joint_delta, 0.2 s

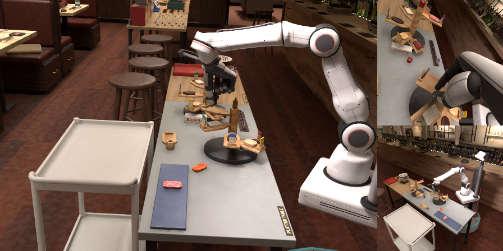R joints -17 21 81 -71 113 78, 620 35 224, 0 0 -100, -9 -100 0, 0, tips 21 53 177, 23 76 179, 9 62 106, -14 57 94, -30 55 85. Torso joints 413. Base. Camera -89 1497 789, 45 -80 -39, -86 -51 5

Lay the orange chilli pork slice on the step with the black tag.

R495491506500495488502t500495500i499511499m500500500r500500500l500500500 B500500500
